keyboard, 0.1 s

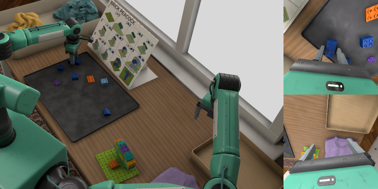R 352 947 766, 0 100 0, 81 0 -58, 110. L -246 1194 1354, -1 100 0, -23 0 -97, 43. Camera 1225, 7 73 68, 100 -10 0

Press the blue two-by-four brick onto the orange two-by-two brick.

L> f2
